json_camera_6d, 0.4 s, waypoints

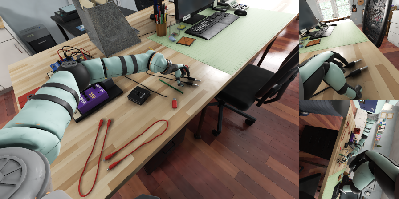R 497 71 151, 20 -17 97, -98 -6 19, 14, tips 14 21 90, 14 58 92, 5 37 62. L 172 -91 644, 56 72 40, -53 69 -50, 41, tips 13 -2 98, 13 -76 99, 5 -37 62. Base. Head 28 38. Camera 484, -11 -64 -76
{"right": {"position": [0.497, 0.071, 0.151], "rotation": [-0.024, 0.983, 0.182, -0.980, -0.058, 0.188], "gripper": 0.014, "thumb": [0.014, 0.021, 0.090], "index": [0.014, 0.058, 0.092], "middle": [0.005, 0.037, 0.062]}, "left": {"position": [0.172, -0.091, 0.644], "rotation": [0.637, -0.073, -0.767, -0.526, 0.686, -0.502], "gripper": 0.041, "thumb": [0.013, -0.002, 0.098], "index": [0.013, -0.076, 0.099], "middle": [0.005, -0.037, 0.062]}, "base": [0.000, 0.000, 0.000], "head": [0.482, 0.668]}

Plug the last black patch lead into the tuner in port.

{"right": {"position": [0.497, 0.071, 0.151], "rotation": [-0.022, 0.983, 0.183, -0.980, -0.057, 0.189], "gripper": 0.015, "thumb": [0.014, 0.021, 0.091], "index": [0.014, 0.058, 0.092], "middle": [0.005, 0.037, 0.062]}, "left": {"position": [0.183, -0.071, 0.658], "rotation": [0.631, -0.062, -0.773, -0.541, 0.680, -0.496], "gripper": 0.041, "thumb": [0.013, -0.003, 0.097], "index": [0.013, -0.075, 0.097], "middle": [0.005, -0.037, 0.062]}, "base": [0.000, 0.000, 0.000], "head": [0.482, 0.668]}
